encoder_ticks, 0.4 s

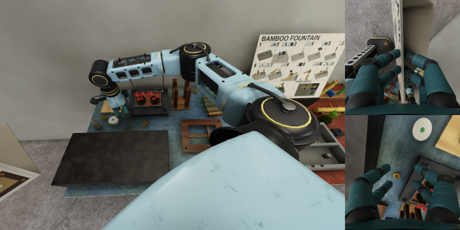R joints 81 25 -91 81 82 -84 74, 521 -95 138, -1 -1 -100, 95 -31 0, 42, tips 19 -29 131, 19 29 131, -19 29 131, -19 -28 131. L joints 152 54 -128 70 -64 115 10, 443 421 513, 0 0 -100, 100 0 0, 0, tips 19 4 130, 19 -10 130, -19 -9 130, -19 5 130. Torso joints 753. Base. Head -41 57. Camera 108 -44 640, 41 -36 -84, -65 -76 0
2966,2337,1009,2967,2985,1094,2888,42,19,-29,131,19,29,131,-19,29,131,-19,-28,131,3782,2659,588,2848,1323,3362,2166,0,19,4,130,19,-10,130,-19,-9,130,-19,5,130,753,0,0,2048,1585,2694

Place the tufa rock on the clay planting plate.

2953,2227,1012,2827,2973,1113,2818,42,19,-29,131,19,29,131,-19,30,131,-19,-29,131,3784,2658,589,2849,1325,3363,2168,0,19,-2,127,19,4,122,-19,11,119,-19,-9,122,753,0,0,2048,1586,2694
